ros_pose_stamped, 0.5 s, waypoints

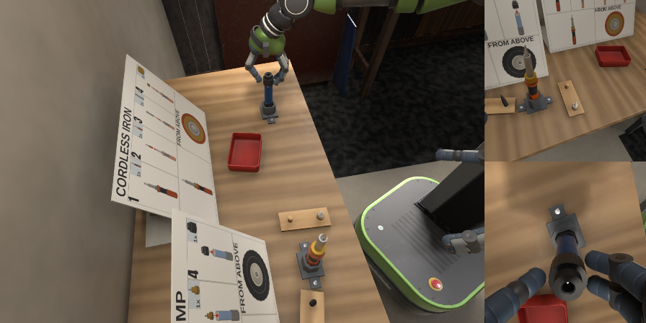R 425 -576 144, 0 0 -100, -78 63 0, 33, tips 0 -25 145, 12 25 147, -12 25 147. L 458 -58 289, 55 -61 -57, -75 -66 0, 126, tips 0 75 145, 12 -74 147, -12 -74 147. Camera 786 -54 682, -23 -50 -84, -84 53 -9
right_pose: {position: {x: 0.4251, y: -0.5758, z: 0.1436}, orientation: {x: -0.431, y: 0.902, z: 0.001, w: 0.000}}
right_gripper: {position: 0.0329}
right_thumb: {thumb_x: 0.0000, thumb_y: -0.0250, thumb_z: 0.1452}
right_index: {index_x: 0.0115, index_y: 0.0251, index_z: 0.1469}
right_middle: {middle_x: -0.0115, middle_y: 0.0250, middle_z: 0.1467}
left_pose: {position: {x: 0.4585, y: -0.0581, z: 0.2894}, orientation: {x: 0.809, y: -0.363, z: 0.422, w: 0.189}}
left_gripper: {position: 0.1261}
left_thumb: {thumb_x: 0.0000, thumb_y: 0.0752, thumb_z: 0.1454}
left_index: {index_x: 0.0115, index_y: -0.0741, index_z: 0.1465}
left_middle: {middle_x: -0.0115, middle_y: -0.0741, middle_z: 0.1465}

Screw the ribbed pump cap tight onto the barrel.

right_pose: {position: {x: 0.4250, y: -0.5763, z: 0.1436}, orientation: {x: -0.647, y: 0.763, z: 0.003, w: -0.001}}
right_gripper: {position: 0.0336}
right_thumb: {thumb_x: 0.0000, thumb_y: -0.0256, thumb_z: 0.1452}
right_index: {index_x: 0.0115, index_y: 0.0250, index_z: 0.1468}
right_middle: {middle_x: -0.0115, middle_y: 0.0249, middle_z: 0.1466}
left_pose: {position: {x: 0.4597, y: -0.0584, z: 0.2898}, orientation: {x: 0.809, y: -0.363, z: 0.422, w: 0.190}}
